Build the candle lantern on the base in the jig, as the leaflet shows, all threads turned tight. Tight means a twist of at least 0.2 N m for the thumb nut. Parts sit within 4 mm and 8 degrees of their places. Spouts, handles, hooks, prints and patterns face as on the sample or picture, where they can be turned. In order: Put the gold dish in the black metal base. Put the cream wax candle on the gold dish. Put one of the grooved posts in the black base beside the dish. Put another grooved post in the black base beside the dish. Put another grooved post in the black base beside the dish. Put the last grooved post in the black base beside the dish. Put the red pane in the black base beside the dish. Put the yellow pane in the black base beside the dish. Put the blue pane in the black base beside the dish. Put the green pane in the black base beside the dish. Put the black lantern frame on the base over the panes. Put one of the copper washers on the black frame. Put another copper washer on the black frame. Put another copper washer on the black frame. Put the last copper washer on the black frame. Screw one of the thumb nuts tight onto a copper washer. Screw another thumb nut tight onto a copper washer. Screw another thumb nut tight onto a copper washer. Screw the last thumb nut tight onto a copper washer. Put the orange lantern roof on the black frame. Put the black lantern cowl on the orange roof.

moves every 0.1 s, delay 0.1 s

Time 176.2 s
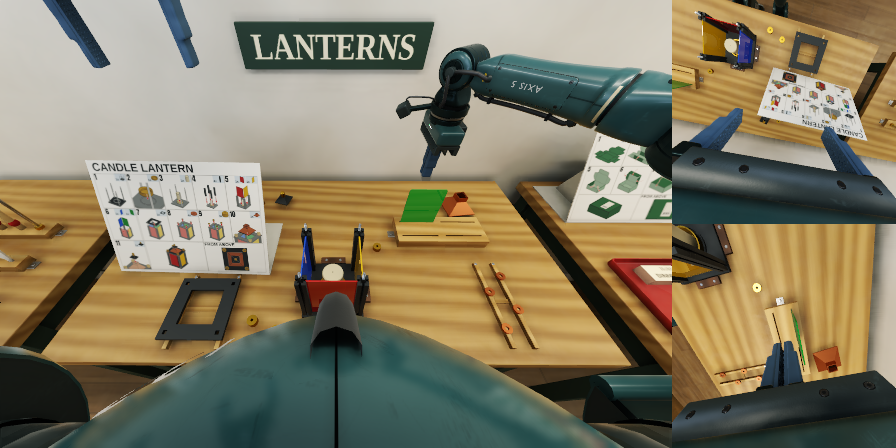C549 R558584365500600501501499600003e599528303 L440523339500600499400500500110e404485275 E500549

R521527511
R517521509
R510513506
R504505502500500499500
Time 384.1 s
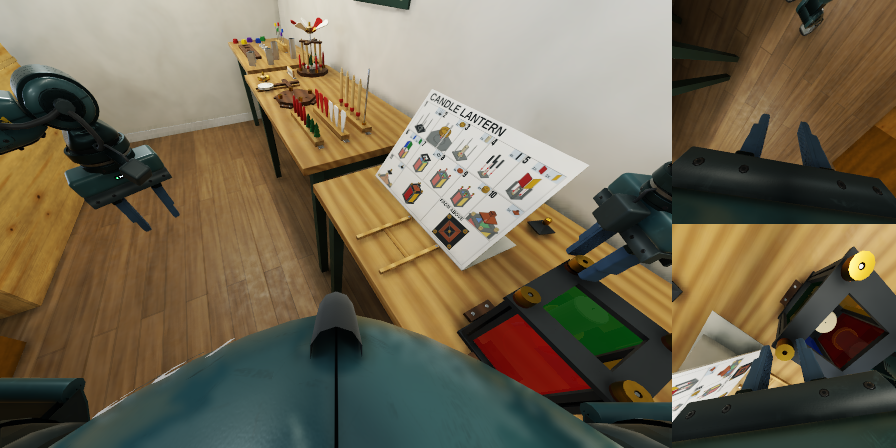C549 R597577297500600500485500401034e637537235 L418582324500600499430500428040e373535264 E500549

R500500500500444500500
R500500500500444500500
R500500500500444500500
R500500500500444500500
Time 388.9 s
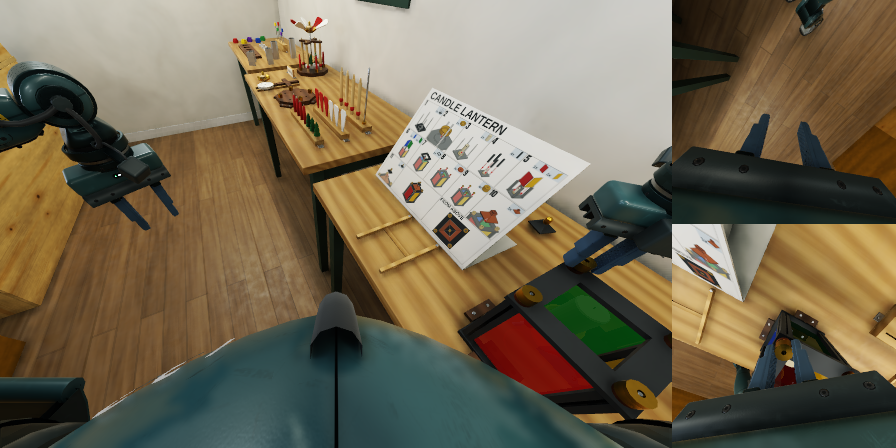C549 R597576296500600500587500451022e637535235 L418582324500600499430500428040e373535264 E500549

R501499501500556499500
R501499501500556500500
R501499500500557499500
R501499500500557499500
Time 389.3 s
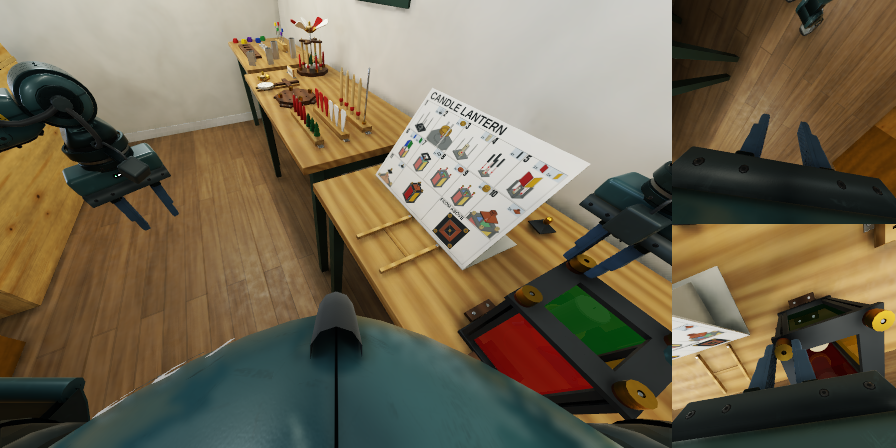C549 R597576296501600500521500402022e637534235 L418582324500600499430500428040e373535264 E500549

R501499500500555500500
R501499500500549500500
R501499500500540499500
R501499500500524500500
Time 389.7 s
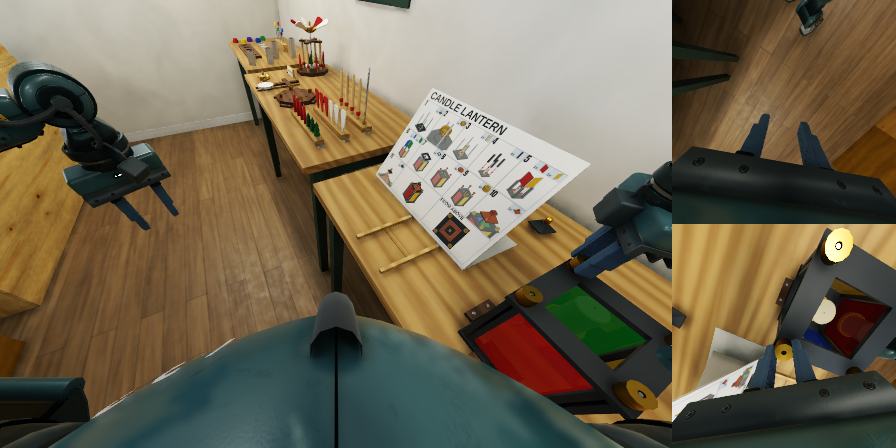C549 R597576296501600500453500412022e637534235 L418582324500600499430500428040e373535264 E500549

hold
hold
hold
R501499500500483500512
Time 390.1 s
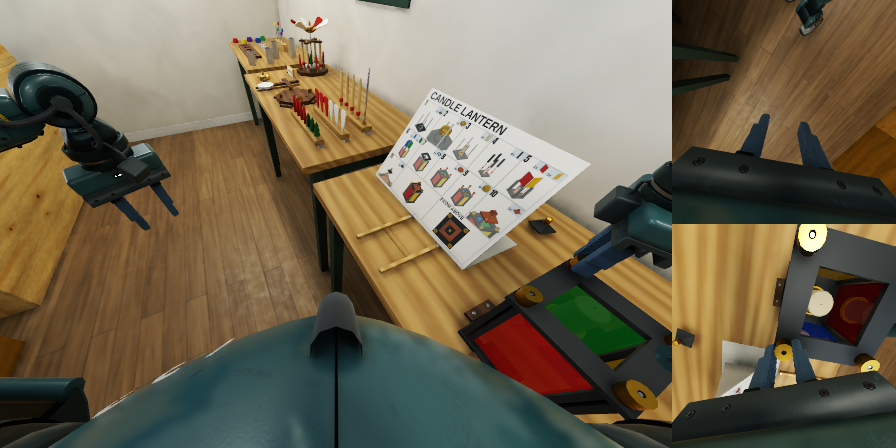C549 R597576296501600500435500424022e637534235 L418582324500600499430500428040e373535264 E500549

R501499500500466500500
R500500500500454500500
R500500500500447500500
R500500500500444500500
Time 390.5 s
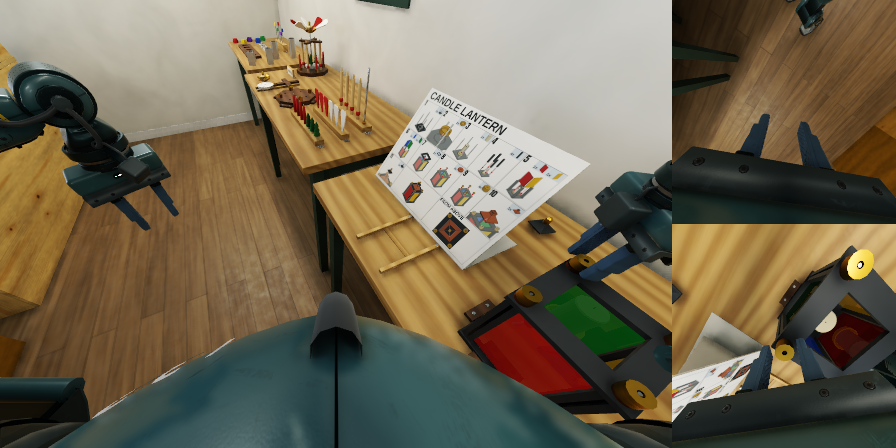C549 R597576296501600500484500401034e637534235 L418582324500600499430500428040e373535264 E500549

R500501500500444500500
R500501500500444500500
R500500500500444500500
R500499500500444500500
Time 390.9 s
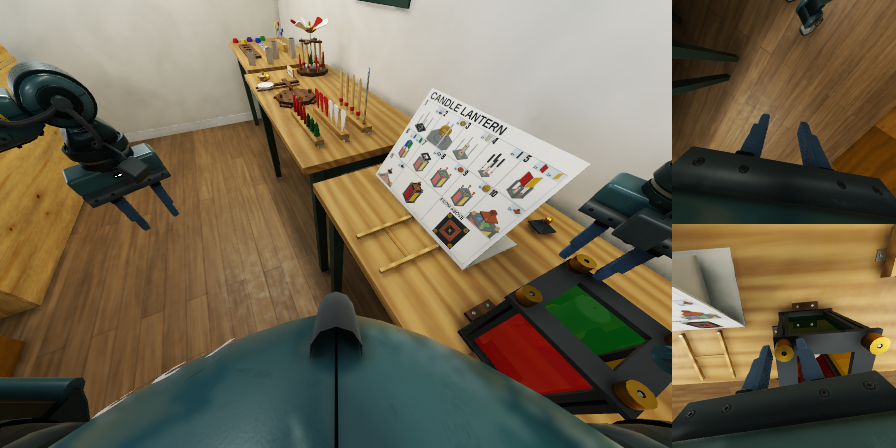C549 R597576296501600500564500423034e637534235 L418582324500600499430500428040e373535264 E500549

R500500500500444500500
R500500500500444500500
R500500500500444500500
R500500500500444500500
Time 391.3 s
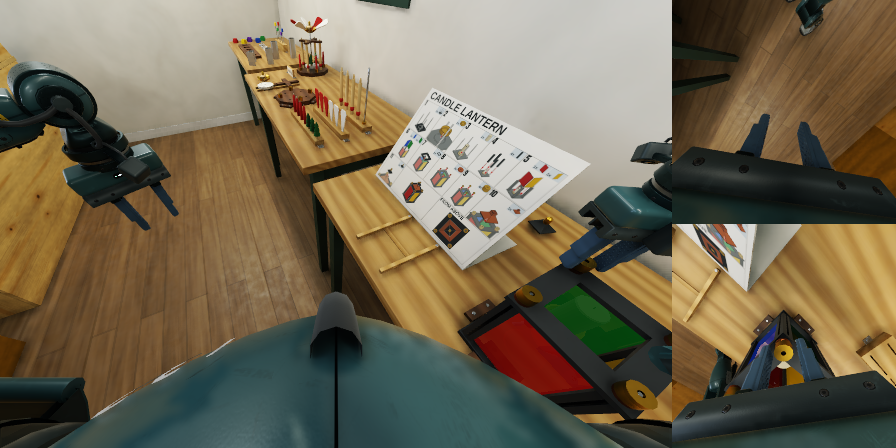C549 R597576297501600500600499497034e637534235 L418582324500600499430500428040e373535264 E500549

R500500500500444500500
R500500500500444500500
R500500500500444500500
R500500500500444500500e501503501
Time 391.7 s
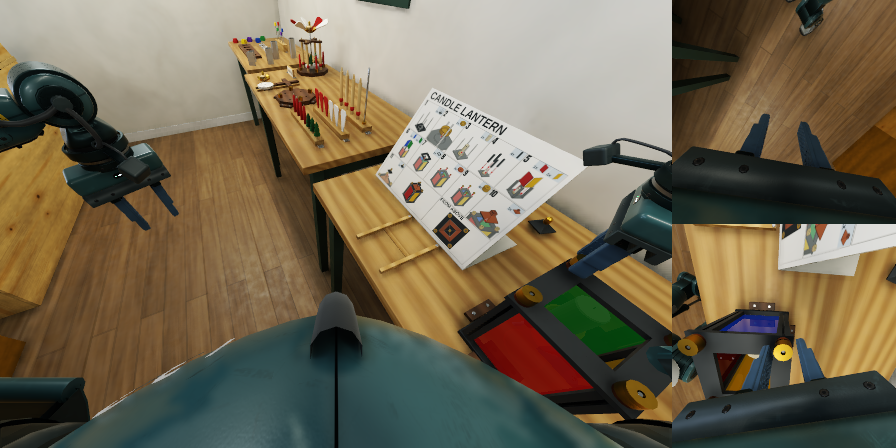C549 R597576297501600500576499565034e637534235 L418582324500600499430500428040e373535264 E500549

R500500500499444500500
R500500500499444501500
R500501500500444501500
R500500500500444500500
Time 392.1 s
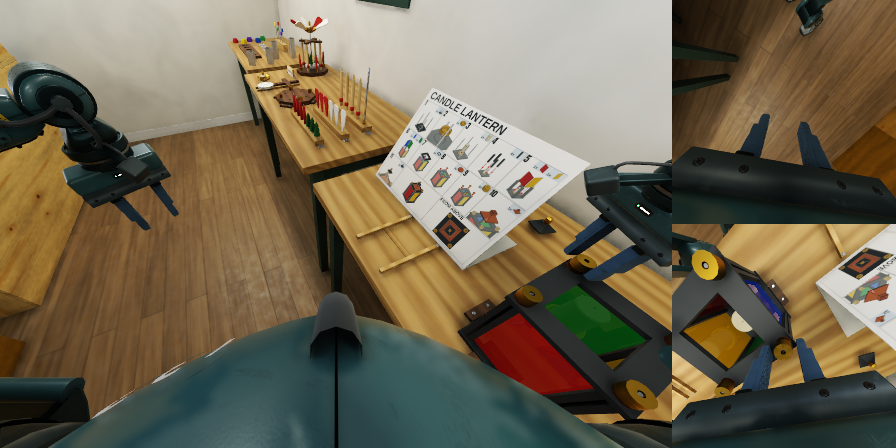C549 R597576296500600499490501600034e637534235 L418582324500600499430500428040e373535264 E500549

R500500500500444500500
R500500500500444500500
R500500500500444500500
R500500500500444500500
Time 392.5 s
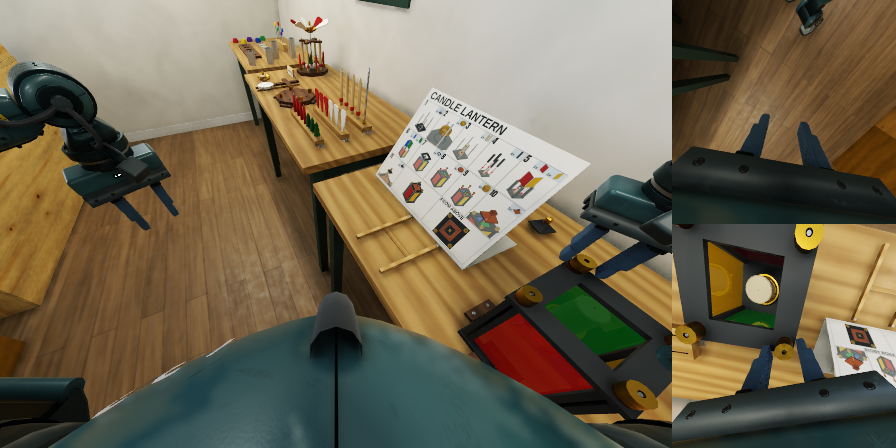C549 R597576296501600499419501558034e637534235 L418582324500600499430500428040e373535264 E500549

R500500500500445500500
R500500500500451500500
R500500500500460500500
R500500500499477500500
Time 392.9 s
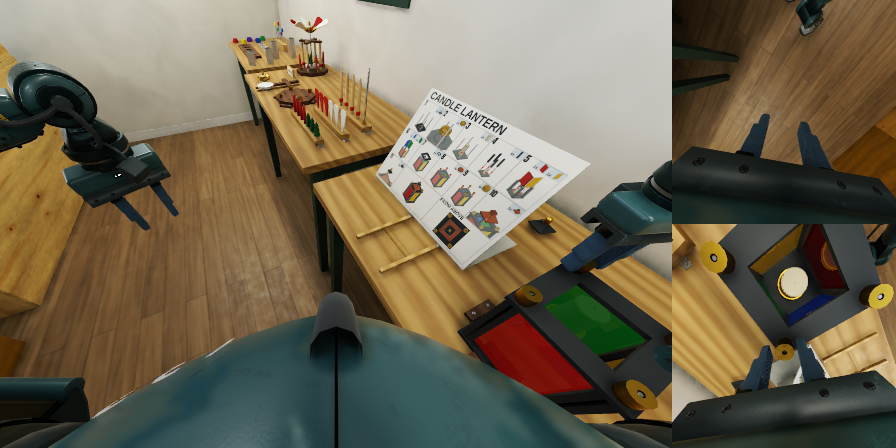C549 R597576296501600500401501485034e637534235 L418582324500600499430500428040e373535264 E500549

R500500500499492500500
hold
hold
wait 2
R500500500500517500466
